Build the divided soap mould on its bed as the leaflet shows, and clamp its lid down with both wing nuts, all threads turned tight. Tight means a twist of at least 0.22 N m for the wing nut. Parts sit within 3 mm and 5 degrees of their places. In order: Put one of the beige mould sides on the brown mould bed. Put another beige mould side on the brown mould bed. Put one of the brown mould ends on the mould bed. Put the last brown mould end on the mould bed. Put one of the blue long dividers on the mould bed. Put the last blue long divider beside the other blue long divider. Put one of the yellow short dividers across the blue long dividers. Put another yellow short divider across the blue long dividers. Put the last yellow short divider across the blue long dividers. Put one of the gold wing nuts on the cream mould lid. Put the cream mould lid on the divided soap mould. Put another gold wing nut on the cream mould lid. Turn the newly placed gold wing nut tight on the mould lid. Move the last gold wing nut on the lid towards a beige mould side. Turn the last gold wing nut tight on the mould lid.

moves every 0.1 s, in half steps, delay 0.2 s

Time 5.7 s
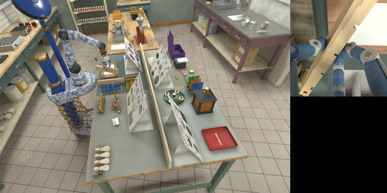C544 R386737620501600500541500591011t500472646i505503646m495503646e318636597

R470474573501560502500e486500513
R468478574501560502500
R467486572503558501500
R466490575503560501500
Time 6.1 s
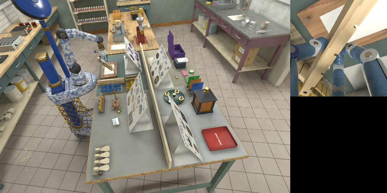C544 R379730636500600499576500565011t500472646i505503646m495503646e314636600

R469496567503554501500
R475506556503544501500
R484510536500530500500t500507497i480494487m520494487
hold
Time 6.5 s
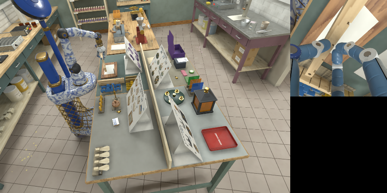C544 R372728651500600500596500527003t500483643i505497645m495497645e316636601

R500500504503502501500t500496504i498505502m502505502
Rt500496505
hold
Rt500501502i497502500m503502500
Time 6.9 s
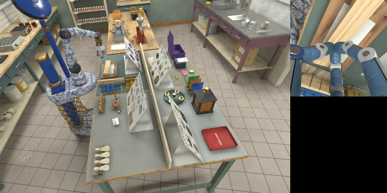C544 R370729656500600500599500514003t500484643i505497645m494497645e319636600

Rt500505500
Rt500506500
R502502499i504504499m496504499
R516518492500506500500t500497500i509507499m491507499
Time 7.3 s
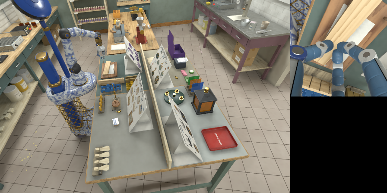C544 R370729656500600500599500514005t500483647i507502648m493502648e319636600

R533538485500512500500t500490500i514509499m486509499
R541558483500514500500t500484500i517510500m484510500
R537572485500512500500t500482500i517510500m483510500
R522570490t500482500i517510500m483510500
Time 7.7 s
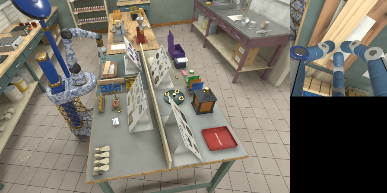C544 R374733654500600500600500510016t500483647i513507647m487507647e325637599

R509558496499504498500t500482500i517510500m483510500
R500534500t500482500i517510500m483510500
Rt500482500i517510500m483510500
Rt500486500i513508500m487508500
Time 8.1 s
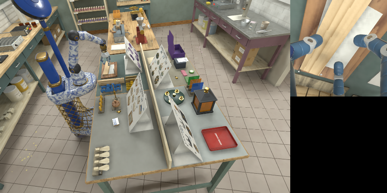C544 R379748652499600500600501503061t500461647i533519647m467519647e340640597

hold
hold
hold
hold
